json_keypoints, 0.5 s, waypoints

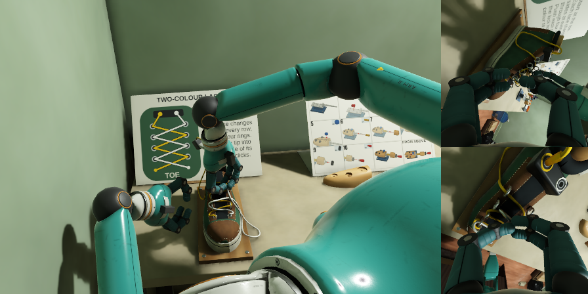R 555 -52 122, 14 -23 -96, 30 -92 26, 0, tips 0 -8 130, 12 4 131, -12 2 131. L 546 61 118, 37 -78 -50, 27 -43 86, 13, tips 0 16 130, 12 -15 131, -12 -14 131. Base. Camera -125 320 613, 79 -42 -44, -49 -87 -5
{"right": {"points": [537.8, -24.8, 238.0, 551.7, -43.1, 119.8, 557.8, -61.4, 125.0], "thumb": [0.0, -7.9, 129.5], "index": [11.5, 3.8, 130.7], "middle": [-11.5, 1.6, 130.5]}, "left": {"points": [500.7, 155.0, 178.4, 550.1, 54.5, 132.1, 541.1, 68.5, 103.8], "thumb": [0.0, 15.6, 129.8], "index": [11.5, -14.5, 130.5], "middle": [-11.5, -14.2, 130.6]}, "base": [0.0, 0.0, 0.000]}

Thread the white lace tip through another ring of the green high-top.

{"right": {"points": [530.5, -20.0, 230.0, 556.9, -36.3, 113.7, 561.5, -55.0, 119.0], "thumb": [0.0, -5.8, 128.3], "index": [11.5, 1.8, 129.5], "middle": [-11.5, -0.4, 129.4]}, "left": {"points": [529.9, 136.7, 168.2, 579.2, 36.1, 122.1, 570.2, 50.3, 93.4], "thumb": [0.0, 15.4, 129.7], "index": [11.5, -13.7, 130.5], "middle": [-11.5, -14.6, 130.3]}, "base": [-0.1, 0.3, 0.000]}
